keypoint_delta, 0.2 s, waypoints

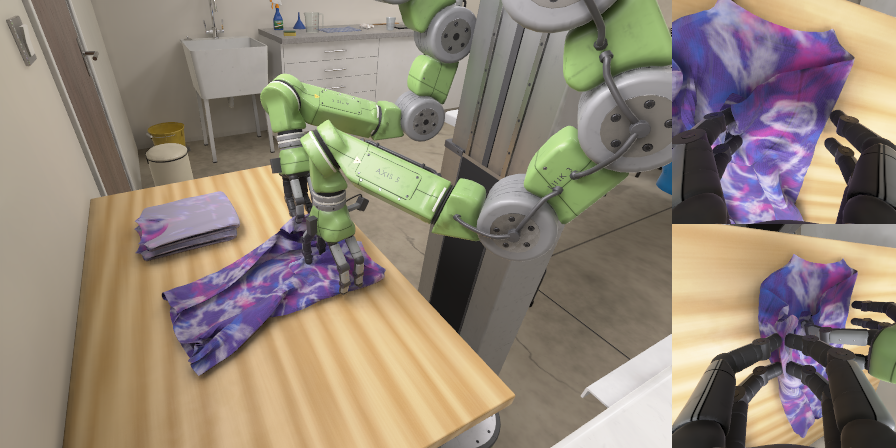R -63 443 675, 17 91 -39, 37 -42 -83, 0, tips 19 -8 144, 18 8 144, -18 8 144, -18 -8 143. L -2 493 558, 4 100 -5, 60 -7 -80, 103, tips 18 60 147, 18 -59 147, -18 -60 147, -18 60 147. Base. Camera 518, 1 57 82, 100 -1 0

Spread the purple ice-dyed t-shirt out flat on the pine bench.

R500499501501499497498503505t500521488i500469481m500469481r500531481 L495499506501497499507503492t500500500i500501500m500501500r500498500 B500500500
